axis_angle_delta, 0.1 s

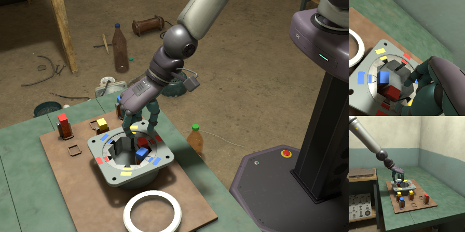R 662 86 112, 1 -1 -100, 99 13 1, 22, tips 15 21 124, 15 71 125, 7 45 65, -10 42 58, -22 40 52. Camera 815 729 736, -26 -70 -66, -94 35 0

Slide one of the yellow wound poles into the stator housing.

position: -0.3 -5.3 0.8; rotation: 0.17 0.71 0.68 0.7; gripper: 2.4; thumb: 0.0 -0.1 0.0; index: 0.0 0.3 0.0; middle: -0.1 -0.1 0.7; ring: 0.0 -0.1 0.5; little: 0.0 -0.1 0.3
